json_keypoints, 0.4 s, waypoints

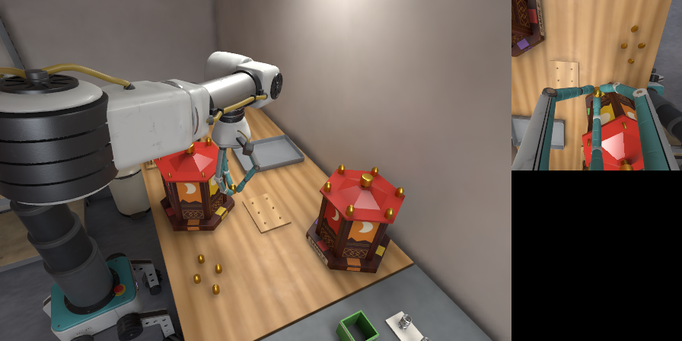R 475 -326 172, 0 1 -100, -87 50 0, 11, tips 0 -12 199, 11 6 200, -11 7 199. Camera 254 -837 674, 38 68 -63, 88 -48 1
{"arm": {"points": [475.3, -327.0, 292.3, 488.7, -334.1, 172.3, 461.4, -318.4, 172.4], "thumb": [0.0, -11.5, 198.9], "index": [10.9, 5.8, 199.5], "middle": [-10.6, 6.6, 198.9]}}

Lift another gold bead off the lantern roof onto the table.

{"arm": {"points": [468.7, -366.8, 194.0, 477.3, -371.4, 74.0, 460.0, -361.5, 74.1], "thumb": [0.0, -3.6, 196.5], "index": [-3.9, -1.6, 193.6], "middle": [2.0, 1.5, 194.1]}}
